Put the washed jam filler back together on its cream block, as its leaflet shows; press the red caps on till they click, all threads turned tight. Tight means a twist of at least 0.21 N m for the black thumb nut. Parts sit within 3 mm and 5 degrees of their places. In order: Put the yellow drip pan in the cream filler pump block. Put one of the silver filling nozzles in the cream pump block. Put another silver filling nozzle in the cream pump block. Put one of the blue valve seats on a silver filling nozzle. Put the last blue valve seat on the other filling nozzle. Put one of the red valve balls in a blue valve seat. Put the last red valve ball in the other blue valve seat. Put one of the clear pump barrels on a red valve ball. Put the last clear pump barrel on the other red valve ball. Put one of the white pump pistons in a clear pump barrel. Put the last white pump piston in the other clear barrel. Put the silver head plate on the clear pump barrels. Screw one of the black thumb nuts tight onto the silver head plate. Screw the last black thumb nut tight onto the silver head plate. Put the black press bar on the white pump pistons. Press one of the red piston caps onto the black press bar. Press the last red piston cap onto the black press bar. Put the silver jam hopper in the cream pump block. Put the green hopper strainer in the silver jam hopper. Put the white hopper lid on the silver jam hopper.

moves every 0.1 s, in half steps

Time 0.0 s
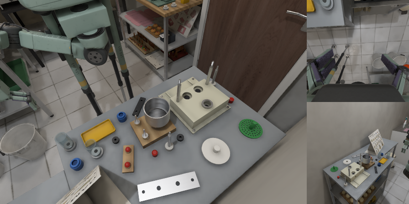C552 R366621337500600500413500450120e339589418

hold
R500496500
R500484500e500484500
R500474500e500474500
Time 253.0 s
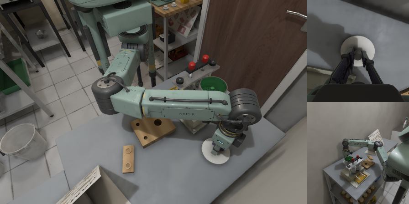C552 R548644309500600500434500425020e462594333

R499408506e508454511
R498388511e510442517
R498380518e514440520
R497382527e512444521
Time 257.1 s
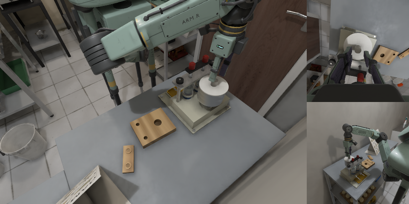C552 R546596353499600501434500425033e462566345

R466432549e496490508
R448444572501500502500
R436464590
R433488599
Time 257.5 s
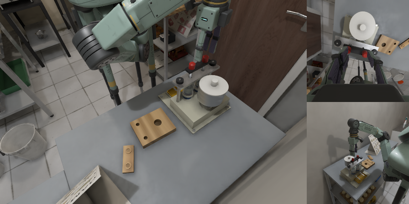C552 R535584370500600501434500425058e458563348

R435510598e451492518
R434522601e456498514
R434528601e479516495
R438530596501500502500e487516492
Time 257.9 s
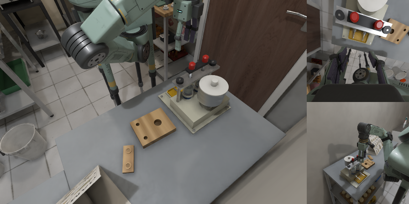C552 R523587388500600500434500425060e450564350

R443528585
R454520570
R473512541
R490506514
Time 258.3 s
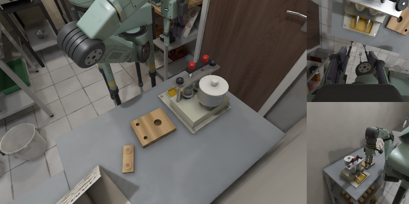C552 R513591403500600500434500425060e447563351

hold
hold
R500500500500500500500
hold
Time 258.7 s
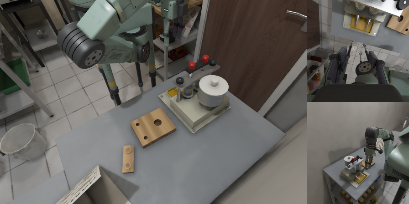C552 R513592403499600500434500425060e447564351

hold
hold
hold
hold
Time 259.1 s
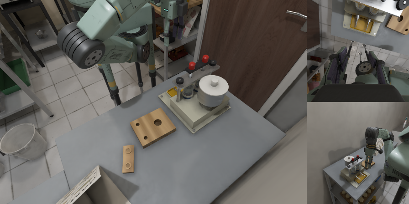C552 R513592403499600500434500425060e447564351

done
